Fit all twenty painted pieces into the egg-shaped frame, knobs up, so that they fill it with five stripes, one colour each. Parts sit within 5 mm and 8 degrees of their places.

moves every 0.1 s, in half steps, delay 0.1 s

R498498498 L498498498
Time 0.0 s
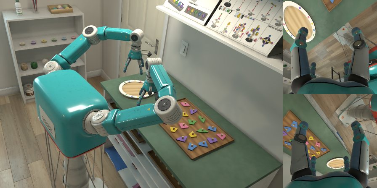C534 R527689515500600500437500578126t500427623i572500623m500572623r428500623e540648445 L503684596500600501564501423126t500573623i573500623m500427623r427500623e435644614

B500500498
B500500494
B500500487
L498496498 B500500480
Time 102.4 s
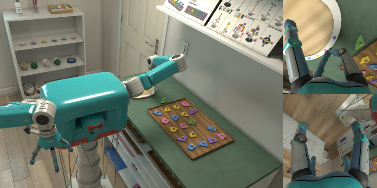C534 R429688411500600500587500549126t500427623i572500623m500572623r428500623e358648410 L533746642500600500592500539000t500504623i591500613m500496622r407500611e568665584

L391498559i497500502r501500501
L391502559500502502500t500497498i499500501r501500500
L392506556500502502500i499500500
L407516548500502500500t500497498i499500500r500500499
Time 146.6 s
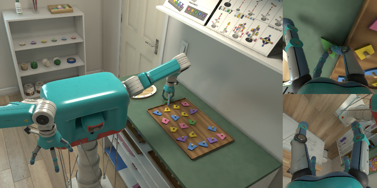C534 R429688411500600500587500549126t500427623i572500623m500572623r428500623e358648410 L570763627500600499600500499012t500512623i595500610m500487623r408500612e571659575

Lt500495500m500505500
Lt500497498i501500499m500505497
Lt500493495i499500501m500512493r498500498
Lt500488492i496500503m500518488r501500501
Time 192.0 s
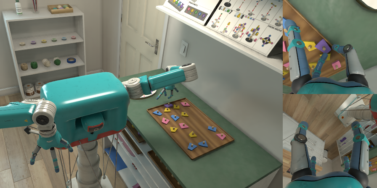C534 R429688411500600500587500549126t500427623i572500623m500572623r428500623e358648410 L569749615500600500444500583021t500517623i592500612m500483623r404500608e580662551

L517500481500500500500
L508498490
hold
L500498500
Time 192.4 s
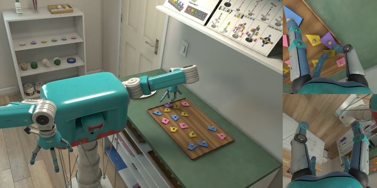C534 R429688411500600500587500549126t500427623i572500623m500572623r428500623e358648410 L573749610500600500444500583021t500517623i590500614m500483623r404500608e580661546

L500498500
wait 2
L498498502500498500500
L498498502500490500500
L498498502500478500500
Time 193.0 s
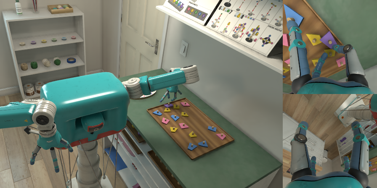C534 R429688411500600500587500549126t500427623i572500623m500572623r428500623e358648410 L573749609500600500443500582021t500517623i590500614m500483623r404500608e580661546

L498498500500466500500
L498498500500454500500
L498498500500444498500
L498498502500436498500
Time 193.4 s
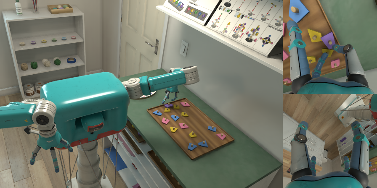C534 R429688411500600500587500549126t500427623i572500623m500572623r428500623e358648410 L573749609500600500422500563021t500517623i590500614m500483623r404500608e580662545

L496498503500430500500
L498500500500430500500
L498500500500432500500
L498500502500432498500
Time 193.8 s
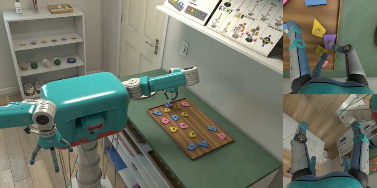C534 R429688411500600500587500549126t500427623i572500623m500572623r428500623e358648410 L573749610500600500403500523021t500517623i590500614m500483623r404500608e581663545

L498504502500436498500
L496508503500444500500
L496514503500462500500
L498520500500478500500e503512506
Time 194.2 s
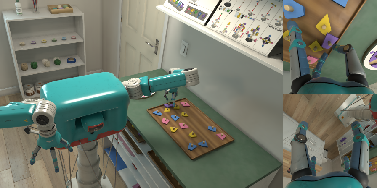C534 R429688411500600500587500549126t500427623i572500623m500572623r428500623e358648410 L572750610500600500403500476021t500517623i590500614m500483623r404500608e581665545

L498520500
L500514502
L500506502
L500502500
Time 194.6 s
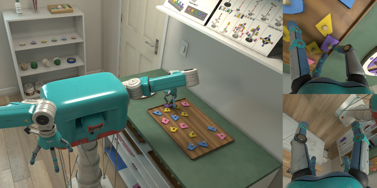C534 R429688411500600500587500549126t500427623i572500623m500572623r428500623e358648410 L572755610500600500406500467021t500517623i590500614m500483623r404500608e582666547

hold
L500498500
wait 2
L500506500
L500516500
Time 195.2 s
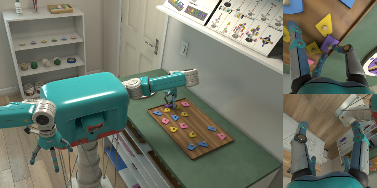C534 R429688411500600500587500549126t500427623i572500623m500572623r428500623e358648410 L572755610500600500406500467021t500517623i590500614m500483623r404500608e582667547

L498522500
L498520500t500496500i506500495m500503500
L500514500t500495500m500504500
L500506502t500495500m500504500
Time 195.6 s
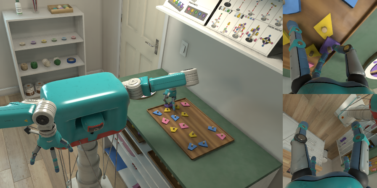C534 R429688411500600500587500549126t500427623i572500623m500572623r428500623e358648410 L572759610500600500406500467021t500517623i590500614m500483623r404500608e582667549

Lt500495500m500505500
Lt500495500m500505500
L498498500t500495500i501500499
Lt500498499m500503499
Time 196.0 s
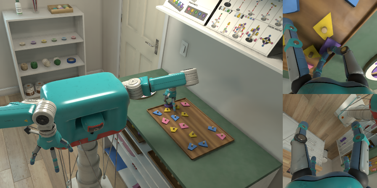C534 R429688411500600500587500549126t500427623i572500623m500572623r428500623e358648410 L572761610500600500406500467010t500510624i596500609m500487623r404500608e582667550

Lt500494496i499500501m500510494r503500502
Lt500490493i496500503m500517490r505500504
Lt500488492i494500505m500518489r505500504
Lt500487493i494500505r505500504
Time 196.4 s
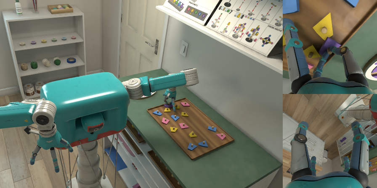C534 R429688411500600500587500549126t500427623i572500623m500572623r428500623e358648410 L572761610500600500406500467007t500509623i594500610m500489623r406500610e582667550

L500496502t500488493i495500504r505500504
L500490502i495500504r505500504
L500482502i496500503r506500504
L498472502
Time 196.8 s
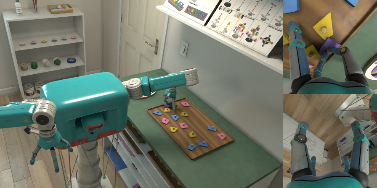C534 R429688411500600500587500549126t500427623i572500623m500572623r428500623e358648410 L572760610500600500406500467006t500509623i588500615m500489623r411500615e582667549

L496460509i498500501r506500504
L491448520r506500503
L485454539
L475470564i497500501r505500502
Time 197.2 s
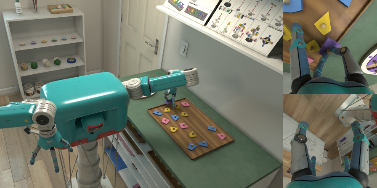C534 R429689411500600500587500549126t500427623i572500623m500572623r428500623e358648410 L571752612500600500406500467006t500509623i584500618m500489623r417500619e582666548

L473500572i496500502r505500502
L478532559i495500503
L486546537i495500503
L493544520
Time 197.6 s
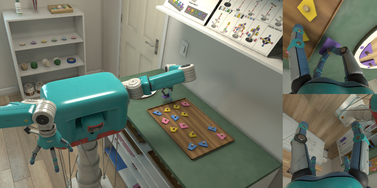C534 R429688411500600500587500549126t500427623i572500623m500572623r428500623e358648410 L566752625500600500406500467006t500509623i581500619m500489623r423500621e579667561

L496532509
L498518502
L500510500
hold
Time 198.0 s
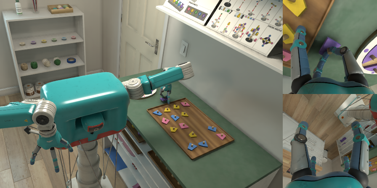C534 R429688411500600500587500549126t500427623i572500623m500572623r428500623e358648410 L565759628500600500406500467006t500509623i578500621m500489623r424500621e578668567

hold
hold
L498502500
L498508500
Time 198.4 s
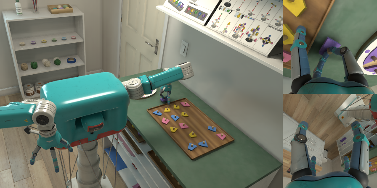C534 R429688411500600500587500549126t500427623i572500623m500572623r428500623e358648410 L565760627500600500406500467006t500509623i577500621m500489623r424500621e577668567

L500508500
L500504502t500491495m500514492
Lt500497499m500505498
Lt500501500m500499500
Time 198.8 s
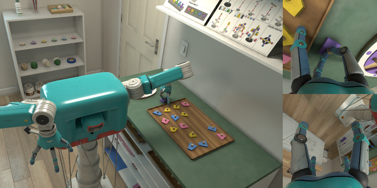C534 R429688411500600500587500549126t500427623i572500623m500572623r428500623e358648410 L565762627500600500406500467007t500509623i577500621m500489623r424500621e577668568

Lt500502500m500498500
Lt500503500m500497500
Lt500504500m500496500
Lt500506500i509500495m500495500r491500495
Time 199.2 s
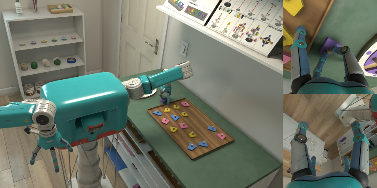C534 R429688411500600500587500549126t500427623i572500623m500572623r428500623e358648410 L565762628500600500406500467011t500511623i577500621m500487623r424500621e577668568

Li514500491m500497500r486500492
L500498500r487500493
Li510500492r487500492
Li507500494r491500494
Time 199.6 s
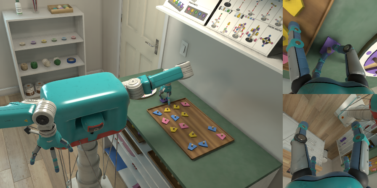C534 R429688411500600500587500549126t500427623i572500623m500572623r428500623e358648410 L565762628500600500406500467021t500517623i589500614m500483623r412500615e577668569

L500492500i506500495r494500495
L500486500r497500497
L500478500
L500474500r497500497
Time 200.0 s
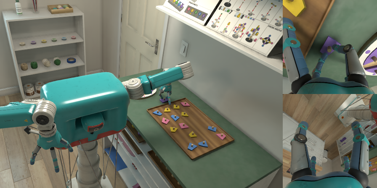C534 R429688411500600500587500549126t500427623i572500623m500572623r428500623e358648410 L565760627500600500406500467021t500517623i596500609m500483623r406500611e577668568

L500474498500504500500r497500497
L500478498500508500500
L502486498500514500500
L502494498500516500500
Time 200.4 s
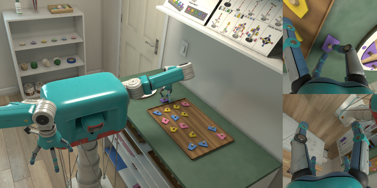C534 R429688411500600500587500549126t500427623i572500623m500572623r428500623e358648410 L565755627500600500404500471021t500517623i596500608m500483623r407500611e578667565

L500498498498514500500
L500498498498508500500
L500498500500504500500
L500498500
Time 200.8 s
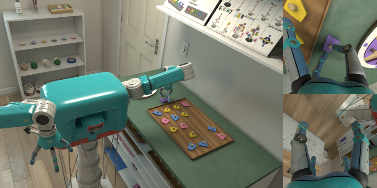C534 R429688411500600500587500549126t500427623i572500623m500572623r428500623e358648410 L566755626500600500402500479021t500517623i596500608m500483623r407500612e578667564

hold
L500498500
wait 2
L498514502500520500500
L499528504500536500500
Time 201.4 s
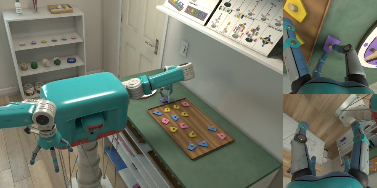C534 R429688411500600500587500549126t500427623i572500623m500572623r428500623e358648410 L566755626500600500402500480021t500517623i596500608m500483623r407500612e578667564

L499532506500528500500
L500526502t500496500m500504500
L498514500t500495500m500505500
L500506500t500495500
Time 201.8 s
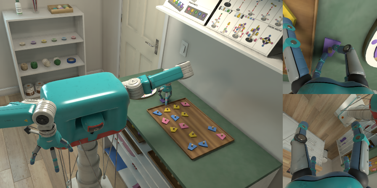C534 R429688411500600500587500549126t500427623i572500623m500572623r428500623e358648410 L565762627500600500400500498018t500515623i596500608m500484623r407500612e577667568

Lt500495500m500505500
Lt500495500m500505500
Lt500495500m500505500
Lt500497498m500504498
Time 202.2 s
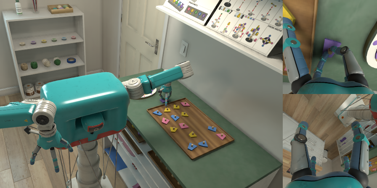C534 R429688411500600500587500549126t500427623i572500623m500572623r428500623e358648410 L565763627500600500400500497009t500511624i596500608m500488624r407500612e577667569

Lt500493495i497500503m500511493r498500499
Lt500489492i495500504m500518488r501500501
L498496500t500488492i495500504r504500503
L498492500t500488493i495500504r506500505
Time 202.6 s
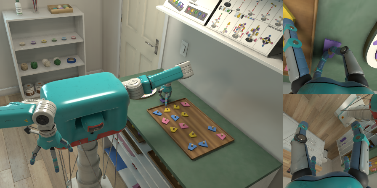C534 R429688411500600500587500549126t500427623i572500623m500572623r428500623e358648410 L566763627500600500400500497006t500510623i593500611m500490622r407500611e577667569

L500488500t500492496i495500504m500511494
L498478502t500495498i495500504m500507497r506500504
L495468507i494500504r503500502
L486456515500502500500i495500503
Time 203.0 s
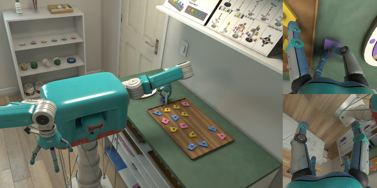C534 R429688411500600500587500549126t500427623i572500623m500572623r428500623e358648410 L565759627500600500400500497007t500510623i588500615m500489623r414500617e577667567

L474448525500506500500m500508496r502500501
L461448542500514500500i496500502
L447456556500520500500
L439470564498524500500i496500502r502500501
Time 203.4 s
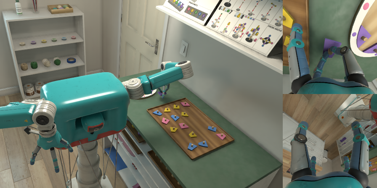C534 R429689411500600500587500549126t500427623i572500623m500572623r428500623e358648410 L559749634500600500400500504007t500510623i583500618m500489623r416500618e577667568

L437484567498526500500
L435498567500526500500
L437508567502526500500r502500501
L442520560502522500500
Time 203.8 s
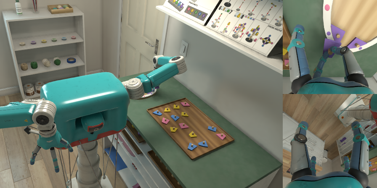C534 R429688411500600500587500549126t500427623i572500623m500572623r428500623e358648410 L545747648500600500403500523007t500510623i580500620m500489623r418500619e569667583

L452526549500516500500
L468530534r502500501
L482528522500504500500
L492520510
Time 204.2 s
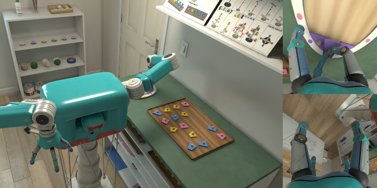C534 R429688411500600500587500549126t500427623i572500623m500572623r428500623e358648410 L536753657500600499406501533007t500510623i580500620m500489623r420500620e560669595

L496512503
hold
L500500502
hold
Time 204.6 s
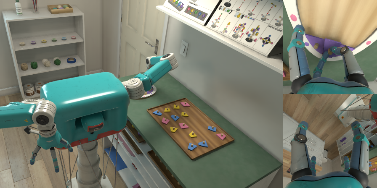C534 R429688411500600500587500549126t500427623i572500623m500572623r428500623e358648410 L535756658500600500406500534007t500510623i580500620m500489623r420500620e558670597

hold
L498498500
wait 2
L500498500
L498500500
L496506499
L496510499500502500500
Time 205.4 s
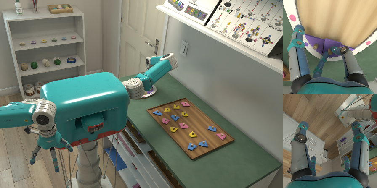C534 R429688411500600500587500549126t500427623i572500623m500572623r428500623e358648410 L535756658500600500406500534007t500510623i580500620m500489623r420500620e558671597

L496512501
L506512501
L519508503
L523504504
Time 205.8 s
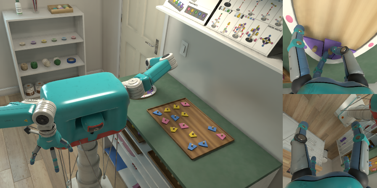C534 R429688411500600500587500549126t500427623i572500623m500572623r428500623e358648410 L535759658500600500406500534007t500510623i580500620m500489623r420500620e557671598

L514502501
hold
L502500500
L502502500
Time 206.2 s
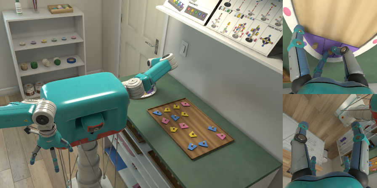C534 R429688411500600500587500549126t500427623i572500623m500572623r428500623e358648410 L538760659500600500406500534007t500510623i580500620m500489623r420500620e557672598

hold
Lm500508496r501500500
Lt500492496i498500501m500510495r502500501
Lt500491495i497500502m500512493r503500501
Lt500495498i499500501m500506497r501500500
Lt500501500i501500499m500499500r499500500
Lt500502500m500498500r498500499
Lt500503500m500497500
Lt500503499m500496500
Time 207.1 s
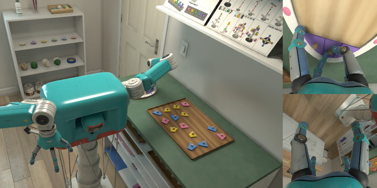C534 R429688411500600500587500549126t500427623i572500623m500572623r428500623e358648410 L538760658500600500406500534010t500512624i579500620m500489623r421500620e557672598

Lm500497500
hold
Lt500501500i505500497r494500497
L500488498t500503500i511500494m500497500r489500493
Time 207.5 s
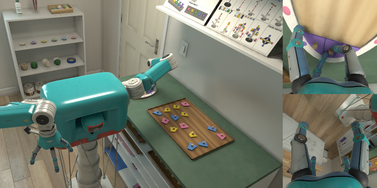C534 R429688411500600500587500549126t500427623i572500623m500572623r428500623e358648410 L538760658500600500406500534016t500515623i580500619m500486623r421500620e557672598

L503474493i511500494r487500492
L511462480500502500500i509500494r489500492
L521456460500506502500i507500494
L535460437500512502500i504500497r495500496
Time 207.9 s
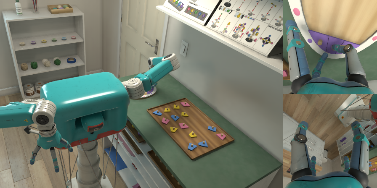C534 R429688411500600500587500549126t500427623i572500623m500572623r428500623e358648410 L540755655500600500406500535021t500517623i591500613m500483623r408500612e560670595

L548468418500516500500i505500496
L555480402500520500500
L559490391500524500500i503500497e557496390
L563498387498526500500
